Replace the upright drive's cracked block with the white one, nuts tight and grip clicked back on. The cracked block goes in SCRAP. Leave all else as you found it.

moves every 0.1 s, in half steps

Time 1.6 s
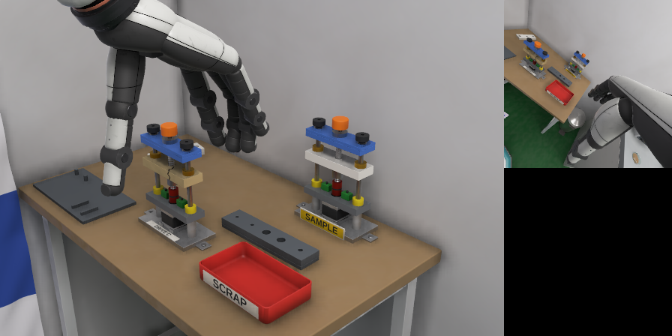C525 R479572411500600500567500574136t521485675i530648677m506649678r482650673l460647646e359512396

hold
B504499500
B515496500
B531492500
B544489500
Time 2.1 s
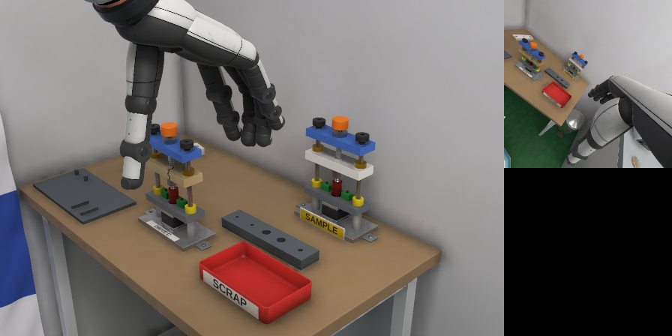C525 R487572416501600500567499574136t521484675i530648677m506649678r482650673l460647646e364512400

B552487500
B556486500
R500498500 B555486500
B549488500
B539491501
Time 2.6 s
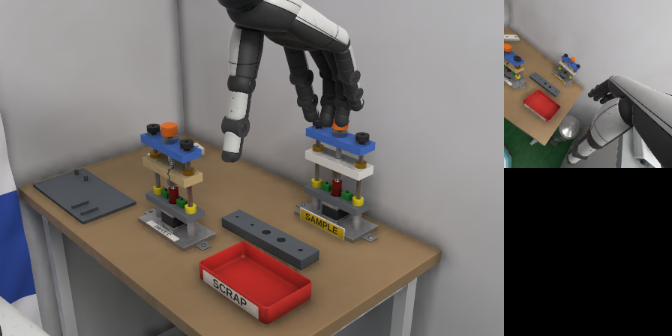C525 R510572431500600500567500574136t521484675i530648677m506649678r482650673l460647646e389512416

B525494501
hold
hold
R495498497
hold
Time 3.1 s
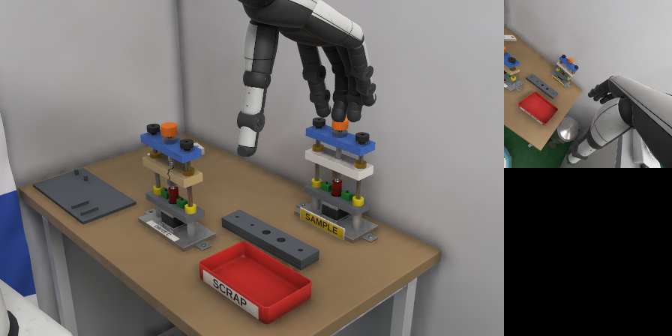C525 R514572435500600500567500574136t521484675i530648677m506649678r482650673l460647646e394512420

hold
hold
hold
hold
R500494500
R500482500e500482500
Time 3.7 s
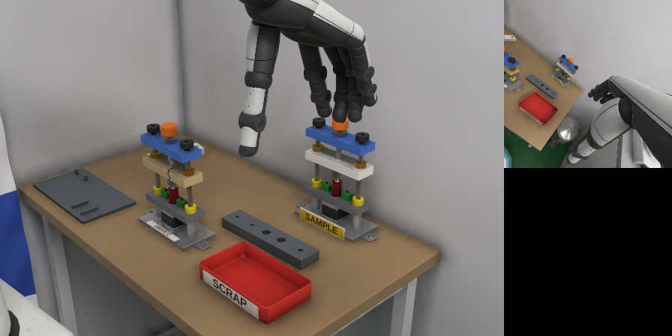C525 R515572435500600500567500575136t521484675i530648677m506649678r482650673l460647646e394512420

R498466499e500464500
R498452499e500456500
R500448500e500458500
R500450500e500458500
R499462502e500458500
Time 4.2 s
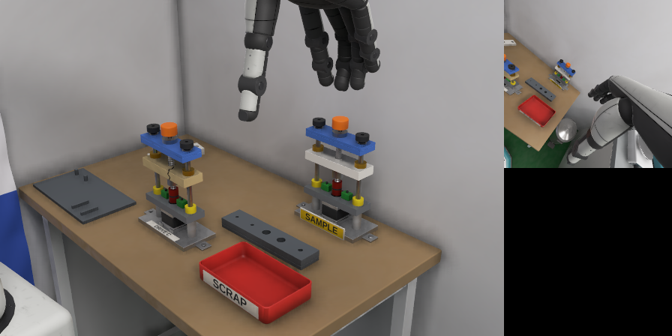C525 R515560435500600500567500575136t521484675i530648677m506649678r482650673l460647646e394501420

R499478502e500464500
hold
R498500499
hold
hold
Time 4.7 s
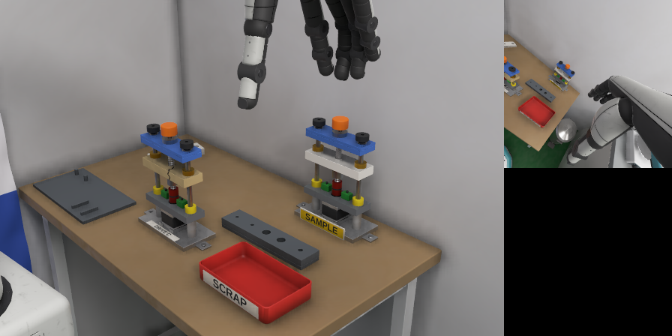C525 R514557435500600500567500575136t521484675i530648677m506649678r482650673l460647646e394497420

hold
Rt507504502i500504499m500501500
Rt548533502i502518492m500512499r500504499
Rt580576484i505539478m500532493r498519494l497506496
Rt575613455i507547467m500552479r496536483l492510493
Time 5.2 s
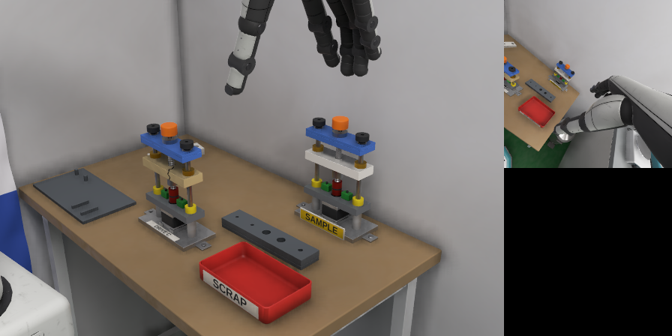C525 R514557435500600500567500574128t569515677i532665670m506663677r482656671l460648645e394497420

Rt522624434i506538469m501546476r494545472l487520484
Rt481591445i504521479m501529481r495529480l486523479
Ri502509489m501517486r497514488l491517484
Rt485512496i501500499m500507494l496507492
Rt496495509i502495505m500470520r501487510
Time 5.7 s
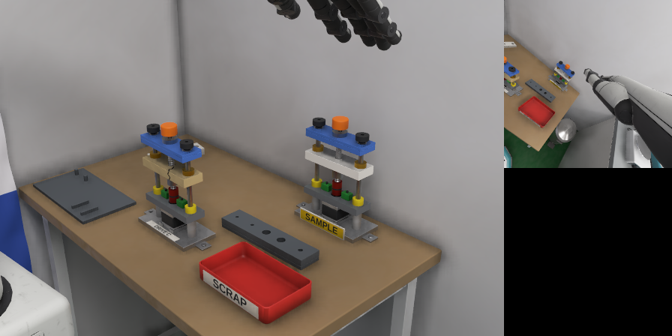C525 R514557435500600500567500574041t585643609i538697646m506715649r475699645l445668629e394497420

Rt489484519i503478518m500386525r504429527l503468519
Rt476477521i504473519m501348470r509367495l515410511
Rt463478516i502469518m501384418r509375436l523388465
Rt467488508i501482508m501454421r502428418l517423433
Rt476495501i499488504r500486445l510476440
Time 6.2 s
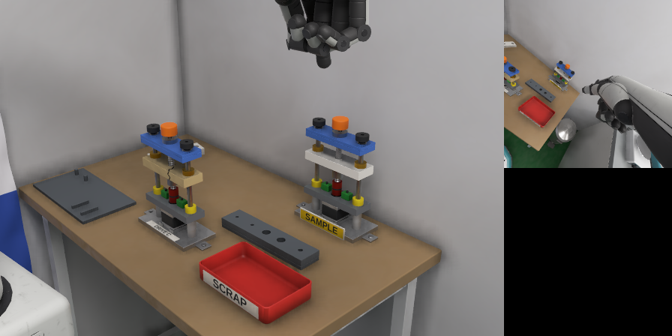C525 R514557435500600500567500574000t549624642i541658672m507556595r485552596l467552593e394497420

Rt487493495i500497500m500501491r502501480l504499478
Rt502490496r500501492l501501493
R497504510500498500500
R491512525500494500500t500497499r500500498l501500497
R483524548500490500500t499498500l501500498
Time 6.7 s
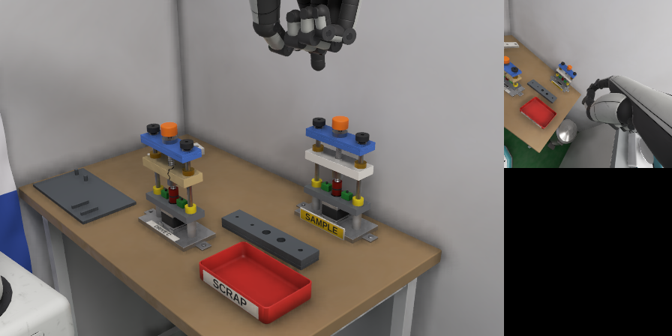C525 R513559439500600500565500576000t547612634i541656672m507557591r486553584l469553579e394497420

R475536571500486500500
R469546588500482500500
R467550596501478498500
R465552600501478498500
R464552601503478499500
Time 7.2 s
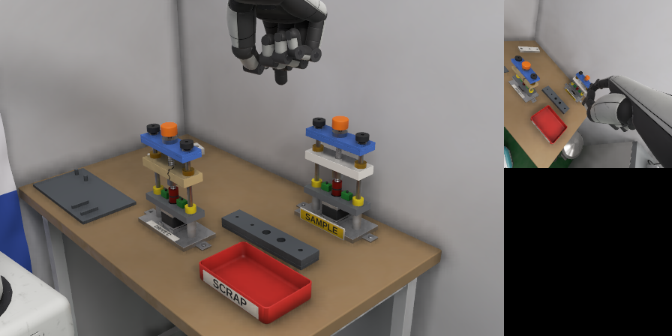C525 R505572463500600499550501587000t546611634i541656672m507557591r486553583l469553578e392497418

R463552603503478499500
R464552601503478499500
R464554601503478499500
R464554601504478500500
R465552600504478500500
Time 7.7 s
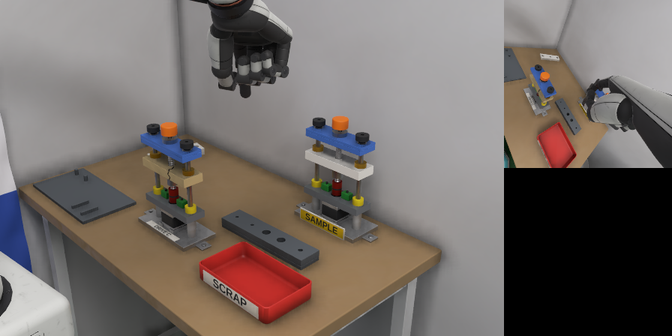C525 R496587491500600499530501595000t546611634i541656672m507557591r486553583l469553578e398497418

R464554601503478499500
R465552600503480499500
R466554602504478500500
R466552602504478500500
R464552601504478500500
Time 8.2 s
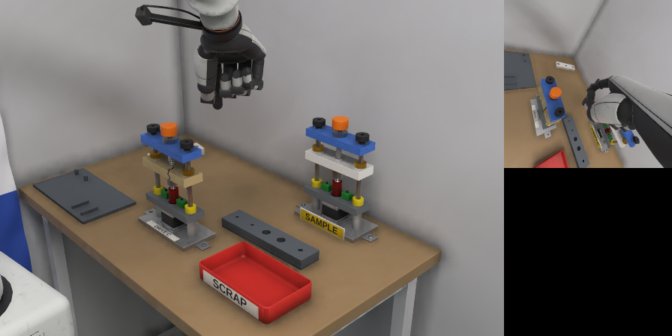C525 R487601518500600498510502599000t546611634i541656672m507557591r486553583l469553578e411498427

R464552601504478500500
R464554601504478500500
R467552601505480498500
R465554600505482498500
R465554600504482500500
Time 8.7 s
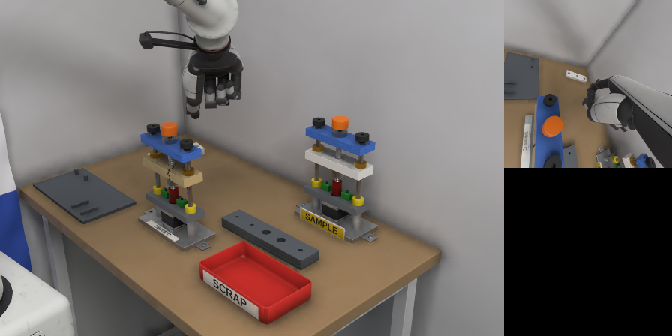C525 R477616546500600498491502600000t546611634i541656672m507557591r486553583l469553578e423503444

R464554601504484500500
R467552601504486500500
R467552601504490500500
R467552601504492500500
R465554600505492498500
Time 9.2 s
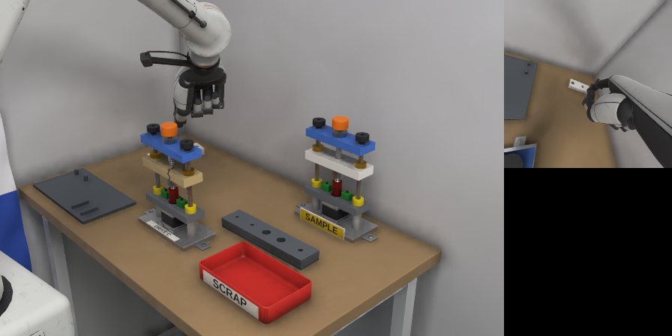C525 R468631573500600498480502598000t546611634i541656672m507557591r486554583l469553578e430516465

R466552598505494498500
R465554600
R469552597
R469550593
R475540578
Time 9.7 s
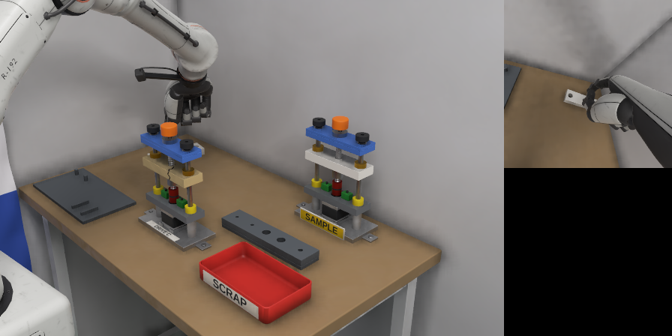C525 R459646599500600498478502597000t546611634i541656672m507557591r486554583l469553578e432534484

R483528555
R491514532
R498504512
R502496501503500499500
R501496498
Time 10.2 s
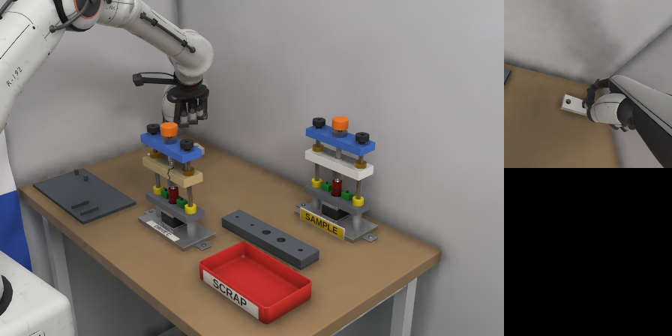C525 R457649605500600499478501597000t546611634i541656672m507557591r486553583l469553578e431541489

hold
R502504497
R504516493
R505528491
R505534491
